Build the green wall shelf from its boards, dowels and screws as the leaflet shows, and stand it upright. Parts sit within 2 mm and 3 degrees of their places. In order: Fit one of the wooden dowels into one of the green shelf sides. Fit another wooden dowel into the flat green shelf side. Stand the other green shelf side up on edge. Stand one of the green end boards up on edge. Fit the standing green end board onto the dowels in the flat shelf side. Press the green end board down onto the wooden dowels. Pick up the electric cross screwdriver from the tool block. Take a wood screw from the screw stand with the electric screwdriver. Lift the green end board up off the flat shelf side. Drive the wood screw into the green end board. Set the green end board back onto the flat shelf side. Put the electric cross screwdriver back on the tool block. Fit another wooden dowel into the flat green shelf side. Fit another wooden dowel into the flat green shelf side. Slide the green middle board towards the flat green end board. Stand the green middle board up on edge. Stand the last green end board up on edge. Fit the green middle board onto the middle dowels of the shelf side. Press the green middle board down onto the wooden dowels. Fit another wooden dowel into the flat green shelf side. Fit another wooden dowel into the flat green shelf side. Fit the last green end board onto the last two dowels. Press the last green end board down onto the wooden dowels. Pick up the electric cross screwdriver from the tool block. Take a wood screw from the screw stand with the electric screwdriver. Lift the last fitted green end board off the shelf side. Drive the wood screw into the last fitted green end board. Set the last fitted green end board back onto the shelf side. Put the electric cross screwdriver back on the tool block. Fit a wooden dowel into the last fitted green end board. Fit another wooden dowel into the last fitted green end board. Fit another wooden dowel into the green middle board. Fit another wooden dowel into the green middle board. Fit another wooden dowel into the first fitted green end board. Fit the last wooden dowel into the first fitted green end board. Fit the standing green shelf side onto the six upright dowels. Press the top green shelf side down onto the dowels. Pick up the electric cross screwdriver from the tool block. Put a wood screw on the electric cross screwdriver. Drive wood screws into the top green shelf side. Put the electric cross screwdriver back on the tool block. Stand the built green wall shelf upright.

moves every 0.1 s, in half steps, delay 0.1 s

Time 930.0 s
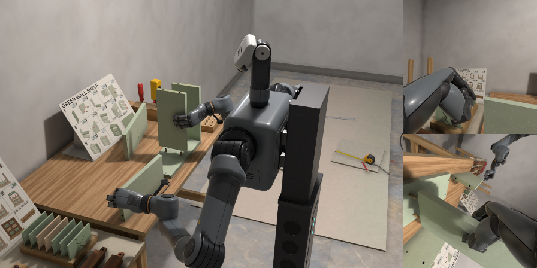C529 R473725683410525536464507407011t518531623i525559624m506558624r487557620e609691677 L420737565439554558577556529000t523456581i523453624m506456575r487460567e498708462

hold
R500498500500500500500
R500498500
hold
R502504498t507550467m500483491
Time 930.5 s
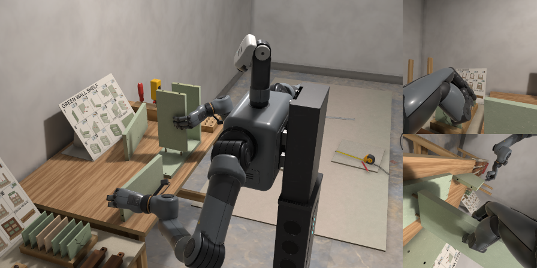C529 R473725683410525536464507407011t518531623i525559624m506558624r487557620e609691677 L420737565439554558577556529000t523456581i523453624m506456575r487460567e498708462

R502506498
hold
hold
R500500498
hold
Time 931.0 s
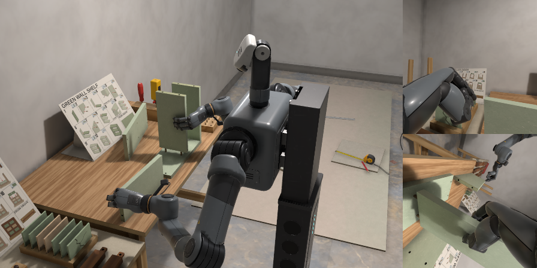C529 R473726683410525536464507407011t518531623i525559624m506558624r486557620e608692677 L420737565439554558577556529000t523456581i523453624m506456575r487460567e498708462

hold
R500498500
hold
R500498498
hold
hold
hold
R502496498
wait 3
R500502498
